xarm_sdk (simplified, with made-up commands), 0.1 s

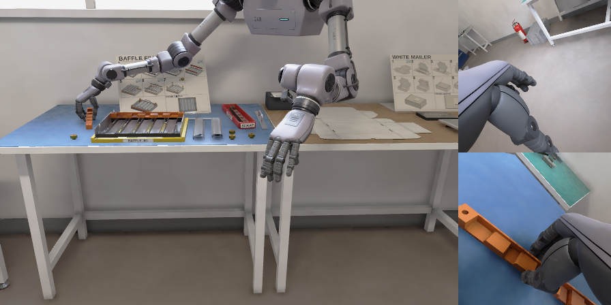R 528 -640 800, 0 1 -100, 91 -41 -1, 18, tips 16 25 124, 21 59 126, 5 58 125, -12 57 122, -30 54 108. L 594 425 885, 0 0 -100, -100 0 0, 96, tips 15 12 123, 26 -105 124, 5 -106 125, -16 -106 122, -40 -102 103. Base. Camera 1294 890 1225, -70 -63 -34, -67 74 1
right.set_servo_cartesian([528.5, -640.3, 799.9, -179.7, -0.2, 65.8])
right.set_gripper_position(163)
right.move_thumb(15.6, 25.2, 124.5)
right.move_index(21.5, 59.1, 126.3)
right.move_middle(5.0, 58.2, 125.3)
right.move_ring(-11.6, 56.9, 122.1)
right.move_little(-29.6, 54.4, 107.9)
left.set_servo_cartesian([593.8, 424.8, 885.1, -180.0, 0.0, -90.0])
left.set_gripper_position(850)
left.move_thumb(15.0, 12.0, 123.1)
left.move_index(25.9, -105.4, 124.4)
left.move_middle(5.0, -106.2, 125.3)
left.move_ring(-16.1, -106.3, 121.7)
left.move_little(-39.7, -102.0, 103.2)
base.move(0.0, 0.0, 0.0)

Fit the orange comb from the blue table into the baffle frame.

right.set_servo_cartesian([528.9, -639.0, 827.4, -179.7, -0.2, 66.8])
right.set_gripper_position(34)
right.move_thumb(18.0, 52.1, 115.5)
right.move_index(20.4, 46.3, 121.8)
right.move_middle(5.0, 51.2, 122.0)
right.move_ring(-11.6, 52.0, 120.2)
right.move_little(-30.0, 54.2, 107.9)
left.set_servo_cartesian([593.8, 424.5, 885.1, -180.0, 0.0, -90.0])
base.move(-0.1, 0.1, 0.0)
